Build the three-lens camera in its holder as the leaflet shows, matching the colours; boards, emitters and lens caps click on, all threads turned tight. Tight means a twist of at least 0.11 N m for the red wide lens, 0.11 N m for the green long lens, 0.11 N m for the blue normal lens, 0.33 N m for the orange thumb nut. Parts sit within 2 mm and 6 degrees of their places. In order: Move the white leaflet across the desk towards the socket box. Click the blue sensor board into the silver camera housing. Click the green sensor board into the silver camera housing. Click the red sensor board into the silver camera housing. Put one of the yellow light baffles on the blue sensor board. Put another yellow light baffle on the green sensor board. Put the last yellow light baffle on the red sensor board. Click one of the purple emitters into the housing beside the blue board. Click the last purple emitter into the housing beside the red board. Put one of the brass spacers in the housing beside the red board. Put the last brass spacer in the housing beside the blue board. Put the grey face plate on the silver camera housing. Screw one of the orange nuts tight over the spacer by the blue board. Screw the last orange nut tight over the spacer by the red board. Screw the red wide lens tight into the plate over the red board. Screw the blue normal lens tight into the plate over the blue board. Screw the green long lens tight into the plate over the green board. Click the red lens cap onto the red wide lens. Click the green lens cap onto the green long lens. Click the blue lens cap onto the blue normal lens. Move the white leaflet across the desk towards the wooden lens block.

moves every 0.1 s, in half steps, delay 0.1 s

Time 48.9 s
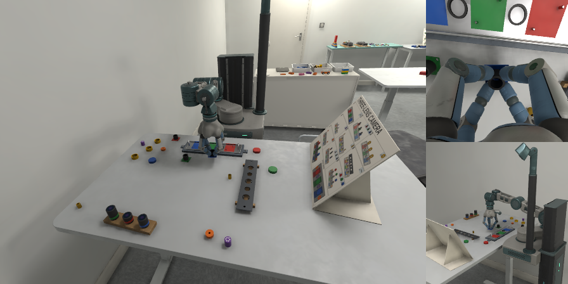C532 R490633438500600501562501421019t500480655i519500655m500518655r481500655e482577496

R502510496i474499483m499478487r526499484
R502512496i474499483m499478487r526499484
R501510498i474499483m499478487r526499484
Ri474499483m499478487r526499484
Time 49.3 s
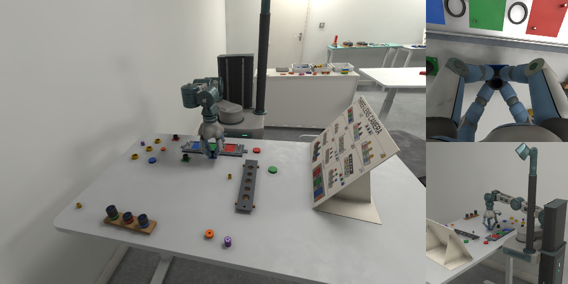C532 R491635438500600501562501421019t500480655i519500655m500518655r481500655e482579496

Ri474499483m499478487r526499484
Ri474499483m499478487r526499484
Ri474499483m499478487r526499483
Ri474499483m499478487r526499483
R499494502i474499483m499478487r526499484
R498488504i474499483m499478487r526499484
R499488502i474499483m499478487r526499483
